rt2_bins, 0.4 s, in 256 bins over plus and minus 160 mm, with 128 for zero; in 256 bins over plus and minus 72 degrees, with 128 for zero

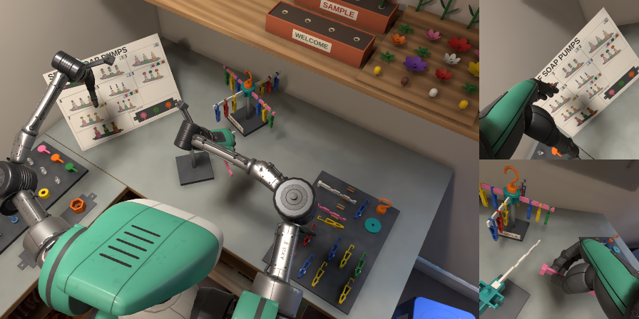R 565 73 204, 19 18 -96, 68 -74 -1, 0, tips 15 40 124, 24 55 125, 6 54 125, -10 42 56, -22 41 51. L 575 498 295, 1 -1 -100, -77 -64 0, 96, tips 15 12 123, 21 -106 124, 4 -106 125, -13 -107 122, -28 -104 102. Base. Camera -103 -246 1181, 54 20 -82, 35 -94 0

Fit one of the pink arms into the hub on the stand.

0 118 187 139 127 129 115 255 128 128 128 128 127 127 128 128 128 128 129 128 128 128 128 128 128 128 128 128 128 0 128 128 128 128 128 128 128 128 128 128 128 128 128 128 128 128 128 128
